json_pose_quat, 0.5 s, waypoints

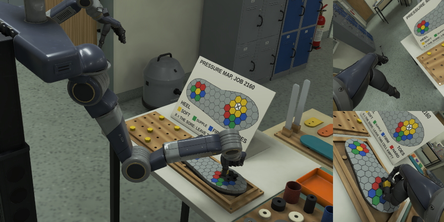R 497 -432 907, 2 2 -100, 87 49 3, 8, tips 18 30 108, 20 61 109, 6 45 63, -10 43 56, -22 42 51. L 473 249 1171, 0 0 -100, -100 0 0, 96, tips 15 12 123, 21 -106 124, 4 -106 125, -13 -107 122, -28 -104 102. Base. Camera -508 -1211 1846, 58 65 -49, 76 -64 6
{"right": {"position": [0.497, -0.432, 0.907], "rotation": [0.006, 0.505, 0.863, 0.013], "gripper": 0.008, "thumb": [0.018, 0.030, 0.108], "index": [0.020, 0.061, 0.109], "middle": [0.006, 0.045, 0.063], "ring": [-0.010, 0.043, 0.056], "little": [-0.022, 0.042, 0.051]}, "left": {"position": [0.473, 0.249, 1.171], "rotation": [0.001, 0.707, -0.707, -0.001], "gripper": 0.096, "thumb": [0.015, 0.012, 0.123], "index": [0.021, -0.106, 0.124], "middle": [0.004, -0.106, 0.125], "ring": [-0.013, -0.107, 0.122], "little": [-0.028, -0.104, 0.102]}, "base": [0.000, 0.000, 0.000]}

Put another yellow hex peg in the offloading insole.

{"right": {"position": [0.491, -0.451, 0.903], "rotation": [0.007, 0.510, 0.860, 0.012], "gripper": 0.000, "thumb": [0.019, 0.041, 0.101], "index": [0.021, 0.048, 0.101], "middle": [0.006, 0.044, 0.063], "ring": [-0.010, 0.044, 0.055], "little": [-0.021, 0.042, 0.051]}, "left": {"position": [0.473, 0.250, 1.171]}}
